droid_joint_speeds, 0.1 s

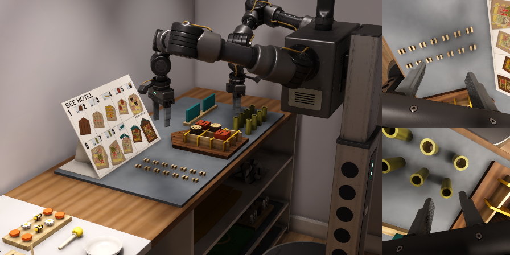R joints 103 15 -115 119 -65 0 154, 427 -119 867, 0 0 -100, -61 79 0, 42. L joints 117 45 -122 105 -74 15 27, 510 361 959, 0 0 -100, 87 -50 0, 68. Torso joints 697. Base. Camera -487 1998 1681, 44 -82 -36, -88 -47 0

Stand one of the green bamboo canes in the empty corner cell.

[-0.23, -0.01, -0.10, -0.13, 0.05, -0.21, -0.13, 0.61, 0.00, -0.02, 0.00, -0.01, 0.00, 0.01, 0.00, 0.39, -0.001, 0.000, 0.000, 0.00]
